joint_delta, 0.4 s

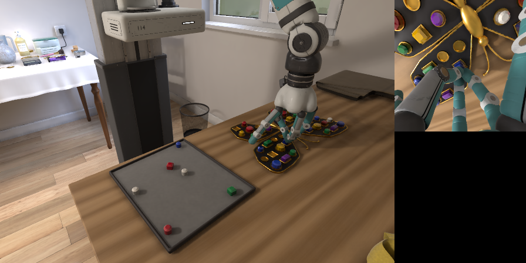R joints -14 57 87 0 35 13, 632 140 34, 1 0 -100, 100 1 1, 0, tips 0 -4 145, 109 -36 132, 6 5 148, -6 4 149, -108 -35 133. Torso joints 745. Camera 931 -385 385, -70 50 -52, 59 81 -2

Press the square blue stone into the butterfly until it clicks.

R499520490501494500500t500504498i490503507m494495496r506495496l509503506
